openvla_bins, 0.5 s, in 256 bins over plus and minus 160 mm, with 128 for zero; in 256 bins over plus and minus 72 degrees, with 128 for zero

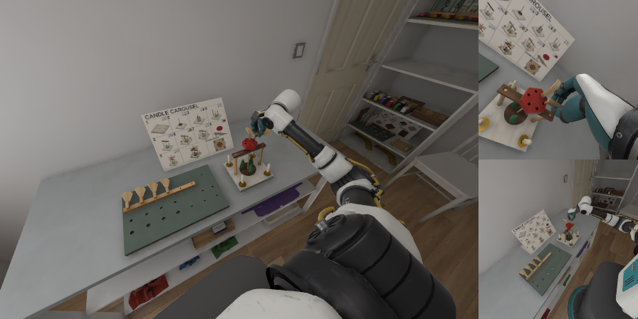R 84 -118 723, -2 64 77, -47 -68 56, 7, tips 15 35 124, 24 57 125, 6 58 125, -10 43 56, -22 42 51. Base. Head -36 45. Camera 683, 1 -69 -72

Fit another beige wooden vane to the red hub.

127 137 138 128 129 127 0 128 128 128 128 128 128 128 128 128 128 128 128 128 128 128 128 128 128 128 128
